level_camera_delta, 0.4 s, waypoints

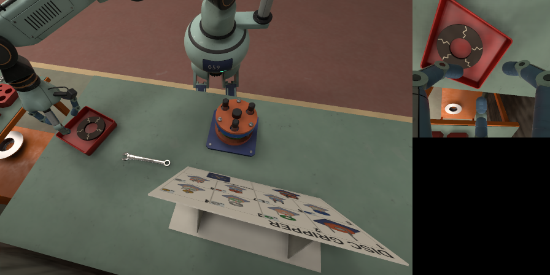R -460 504 335, -2 99 -10, -48 -10 -87, 64, tips 0 -36 139, 36 21 143, -36 21 143. Base. Camera 614, -2 88 48, 100 2 0

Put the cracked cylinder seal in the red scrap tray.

R506454506511500497536t500478508i514508503m486508503 B500500500
